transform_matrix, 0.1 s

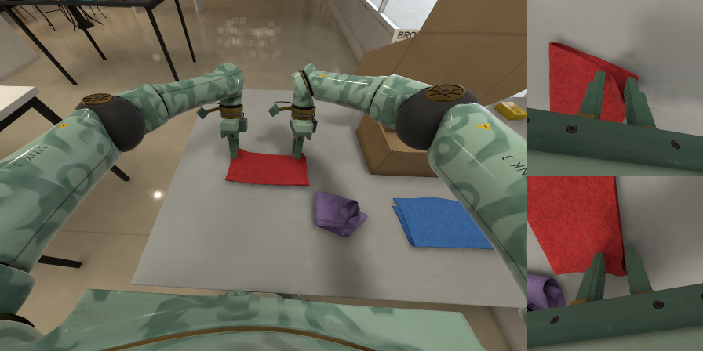R 572 -86 28, -31 0 -95, 95 6 -31, 24. L 563 122 27, -37 0 -93, 93 -1 -37, 24. Base. Head 3 56. Camera 174 4 476, 56 3 -83, 5 -100 0
right matrix: -0.054 0.948 -0.315 0.572 0.998 0.058 0.002 -0.086 0.020 -0.314 -0.949 0.028; gripper: 0.024
left matrix: 0.009 0.930 -0.368 0.563 1.000 -0.009 0.001 0.122 -0.002 -0.368 -0.930 0.027; gripper: 0.024
base: 0.000 0.000 0.000
head: 0.052 0.980

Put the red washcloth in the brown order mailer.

right matrix: -0.055 0.958 -0.282 0.579 0.998 0.058 0.004 -0.092 0.020 -0.281 -0.959 0.035
left matrix: 0.009 0.945 -0.327 0.575 1.000 -0.011 -0.005 0.122 -0.008 -0.327 -0.945 0.033
